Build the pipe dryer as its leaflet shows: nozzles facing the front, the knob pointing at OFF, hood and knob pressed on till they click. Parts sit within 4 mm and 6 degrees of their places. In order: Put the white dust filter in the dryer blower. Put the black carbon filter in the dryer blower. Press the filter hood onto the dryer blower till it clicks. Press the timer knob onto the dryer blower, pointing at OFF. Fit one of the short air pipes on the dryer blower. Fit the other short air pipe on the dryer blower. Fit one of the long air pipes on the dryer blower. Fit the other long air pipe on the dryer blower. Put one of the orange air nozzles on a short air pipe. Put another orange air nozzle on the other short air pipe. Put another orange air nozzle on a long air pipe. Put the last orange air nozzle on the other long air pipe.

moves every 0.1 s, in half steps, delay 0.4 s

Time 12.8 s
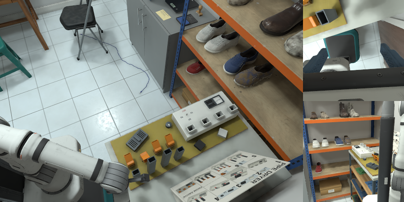C557 R479712284500600500526500403110e392630308

hold
B500500502
B499500507
B498500514
B498500524
B498500533
R500500502 B497500542
B496500552
R500500502 B495500561
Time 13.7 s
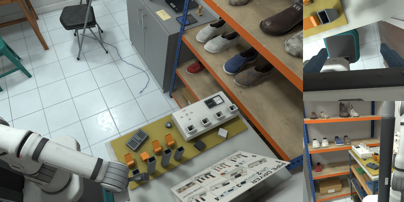C557 R479712286500600500527500404110e392630308

B494501570
B494501578
B493500585
R500500500 B493501593
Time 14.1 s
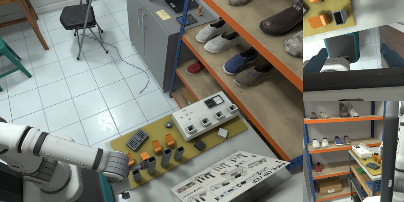C557 R478712294500600500535500406110e390630309

B493501600
B492501606
B493501612
R500500504500498500500 B492501618
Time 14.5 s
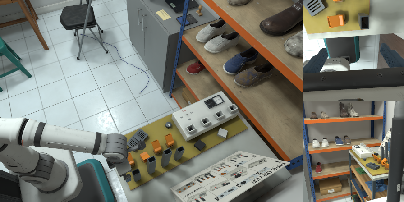C557 R476712309500600500549500413110e387630310

B491500622
B491501625
B491502627
B489500628
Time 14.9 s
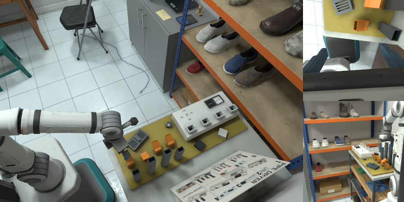C557 R470712330500600500566500425110e383630311

B491503624
B493505621
B489499613
B490502612
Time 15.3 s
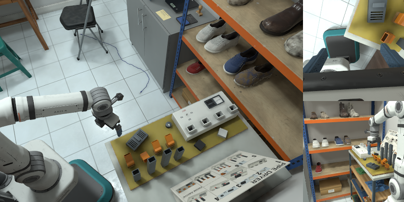C557 R455712353500600500586500448110e377630311

B491504611
B488500610
B491504605
B493506600
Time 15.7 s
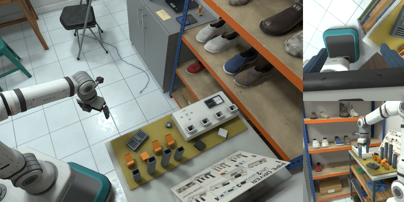C557 R439712369500600501595500469110e372630311

B491502596
B495506589
R490502510 B494505580
B492502573
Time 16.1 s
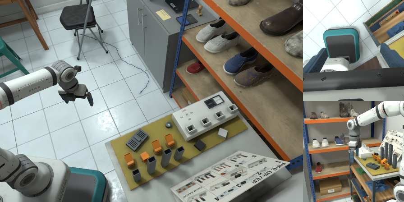C557 R414713385501600500600499495110e367630308

B493505567
B493505562
R504500498 B493504556
B494505548
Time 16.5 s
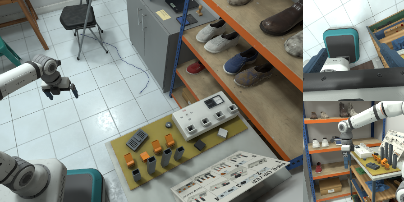C557 R399712389500600500599500512110e364630307

R496500502500502500500 B495505541
B496505535
R502500500 B498506526
R500502502
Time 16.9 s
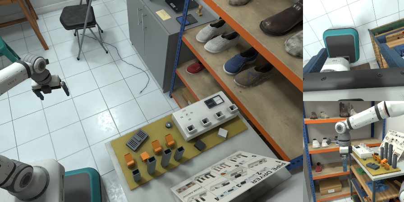C557 R386712391500600500597500524110e361630305

hold
hold
R500500500
hold
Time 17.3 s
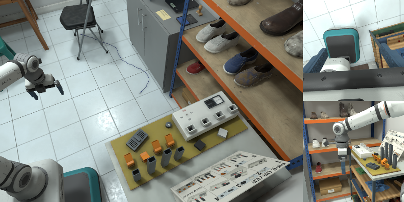C557 R381712391500600500596500528110e361630304

hold
hold
hold
B501500499
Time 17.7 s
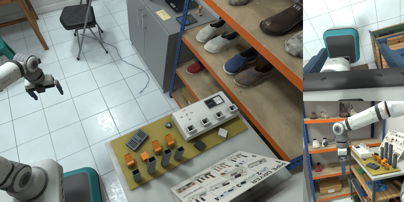C557 R381712391500600500596500529110e361630304

B503500497
B505500493
B508500488
B512500482
B516499474
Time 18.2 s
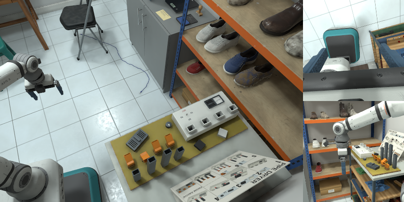C557 R381712392500600501596500529110e360630305

B519499468
R502500500 B522499463
B525498458
B529498453
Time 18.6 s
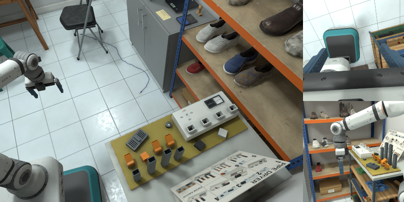C557 R381712396500600501596500528110e359630310

B532497449
B534497446
B537496442
B539495439
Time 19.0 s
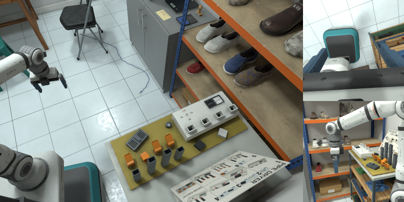C557 R385712404500600501598500522110e358630320

B542495438
B544494438
B547493437
B549493437
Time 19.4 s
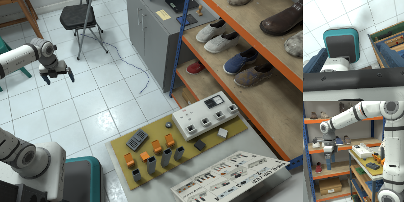C557 R393712416500600501599500512110e358630336

B550492435
R502500500 B552491435
B552492438
B554490439
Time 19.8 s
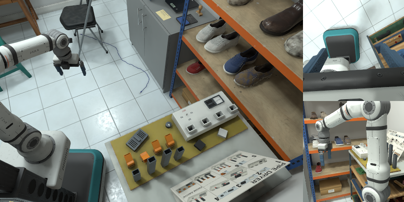C557 R405712428500600500600500499110e359630351

B556489441
B556490442
B559489443
B561488444
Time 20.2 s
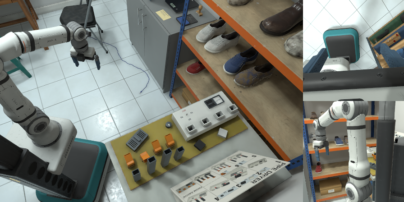C557 R422712441500600501598500482110e364630373

B560490444
B560489442
B561487442
B560487440
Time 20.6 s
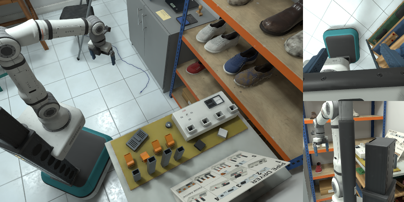C557 R446712453500600501593500463110e377630401

B559487438
B560485442
B558486442
B556486444
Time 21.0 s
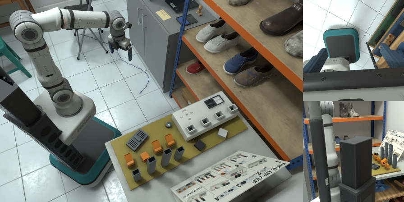C557 R466712462500600500586500449110e387630418

B557483449
B554484451
B551485449
B551482452
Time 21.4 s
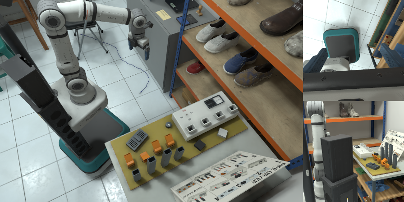C557 R492712466501600500574500432110e409630441

B549482452
B546483454
B544481459
B540481457
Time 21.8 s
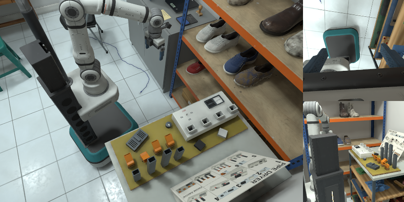C557 R515712467501600500562500421110e429630455

B538480458
B538478462
B535479465
B533478468
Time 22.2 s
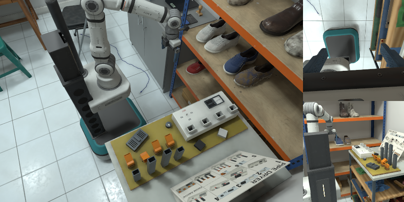C557 R533712465500600500552500415110e443630464

B530477474
B528477476
B526477480
B524477483
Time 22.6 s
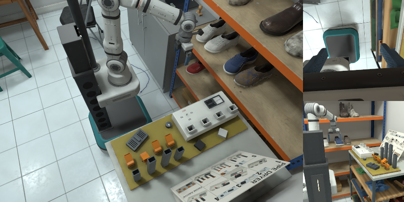C557 R550712460500600500539500408110e462630471

B520477487
B518476491
B515476496
R500500502 B513476500
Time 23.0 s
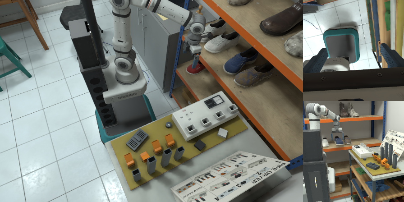C557 R559712456501600500532500405110e471630473

B510476503
R500500500 B507476506
hold
hold
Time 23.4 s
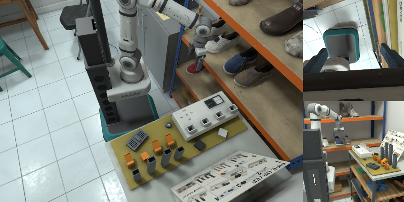C557 R565712452500600500526500404110e479630475

hold
hold
R500498500 B500500500
R500490500e500490500
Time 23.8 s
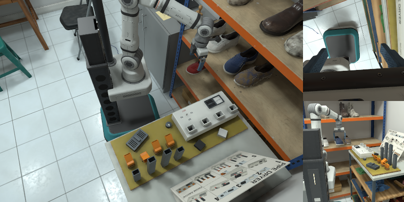C557 R566712452500600500526500403110e480630475

R496474498e500474500
R504462502e500462500
R502450500e498458500
R498446500e498458500
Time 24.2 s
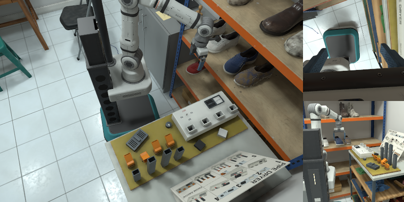C557 R566712452500600500527500404110e479630475

R500456500e500458500
R500460500e500458500
R498458500e500458500
R500458500e500458500
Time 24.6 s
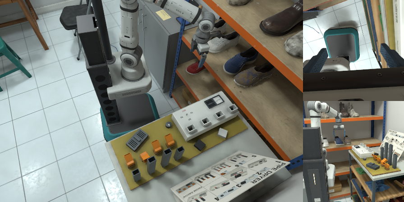C557 R566702452501600500526500404110e479620475

R500466500e502458500
R500482500e504468498
hold
hold
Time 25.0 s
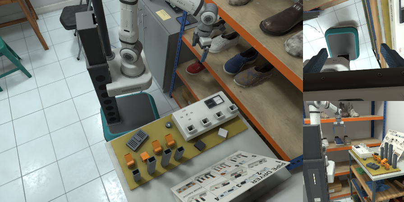C557 R566693452500600500526500404110e479611475

hold
hold
R502498496500500500460
R506490482500504500460
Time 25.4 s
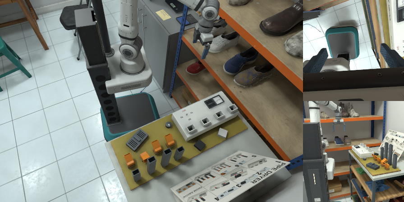C557 R566690452500600500526500404110e480607475

R515488464500508500460
R525504440500514500460
R534526423500518500464
R538542413500520500500
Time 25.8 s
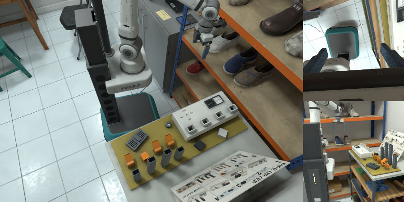C557 R566690452500600500526500404110e480607475

R538550411500520500500
R536552411498520500500
R538554409498520500500
R538552407498522498500
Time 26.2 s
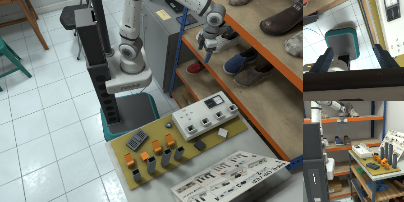C557 R572692438500600501515500401076e492609470

R538554407498522498500
R538552409498520500500
R538552411500520500500
R538554411500520498500
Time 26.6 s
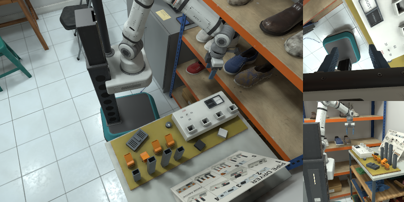C557 R580702421500600501502501400063e503612462

R538554409498520498500
R538554409498520500500
R540554411498522500500
R538556411498522500500
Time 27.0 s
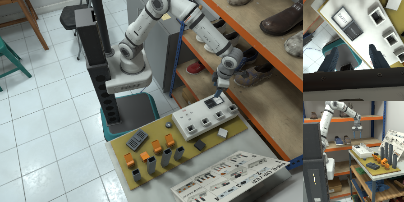C557 R588713401500600501486501401063e517620449

R536556415498520498500
R529560431500516498500
R521560452500510498500
R513552474498506500500
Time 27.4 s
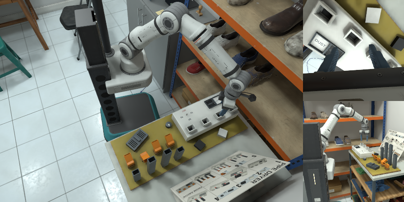C557 R597727379500600500469500405063e531637431

R506538490
R502522498
hold
hold
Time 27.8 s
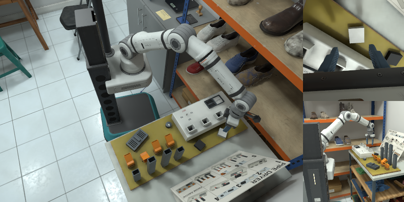C557 R602738366501600501459501409063e537648424

hold
hold
hold
R500498502
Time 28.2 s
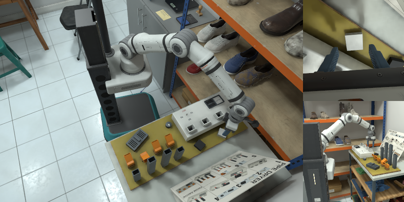C557 R603744365500600500458500409063e538651422

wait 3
R500516498
R498532498
R496544498
R496546498
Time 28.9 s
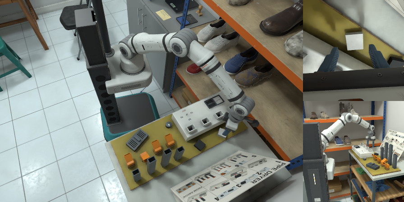C557 R603743365501600500458500409063e538651422

R498538500
R500526500
R500514500
R500504500
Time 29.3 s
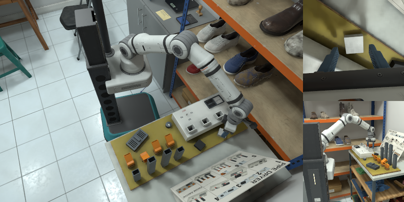C557 R603749365500600500458500409063e539653421

hold
hold
R500500500500500500460
R500500500500500500460
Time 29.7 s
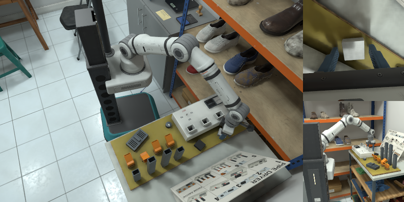C557 R603756364501600500458500409063e541656420

R500500500500500500460
R500498500500500500460
R500498500500500500460
R500500500500500500490
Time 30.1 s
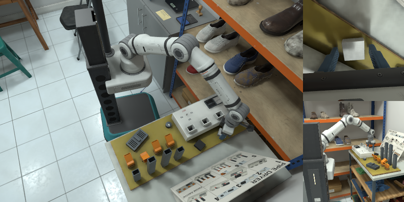C557 R603756364501600500458500409057e541656420

R498488500500500500490
R500466500500500500490
R500438502
R500418504500502500500
